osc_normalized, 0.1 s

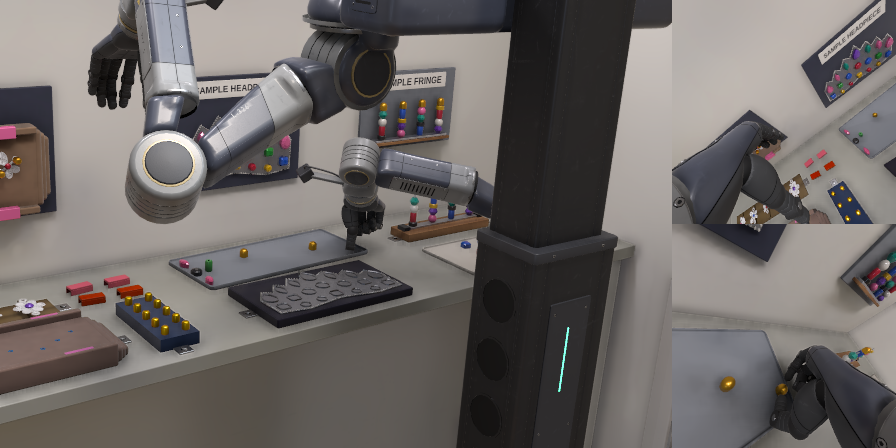R 436 -80 828, 4 -4 -100, 73 -68 5, 12, tips 18 28 106, 17 66 107, 7 44 74, -10 40 66, -21 40 59. L 355 402 1149, 0 0 -100, -100 0 0, 96, tips 15 12 123, 21 -106 124, 4 -106 125, -13 -107 122, -28 -104 102. Base. Camera -941 947 1434, 77 -55 -31, -57 -82 6

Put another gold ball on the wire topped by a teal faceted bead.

[0.002, -0.002, -0.012, 0.000, 0.000, 0.000, 0.87, 0.000, 0.000, 0.000, 0.007, -0.010, 0.000, 0.000, 0.000, 0.000, 0.000, 0.000, 0.000, 0.000, 0.000, 0.000, 0.000, 0.000, 0.000, 0.000, 0.000, 0.000, -1.00, 0.000, 0.000, 0.000, 0.000, 0.000, 0.000, 0.000, 0.000, 0.000, 0.000, 0.000, 0.000, 0.000, 0.000, 0.000, 0.000, 0.000, 0.000]
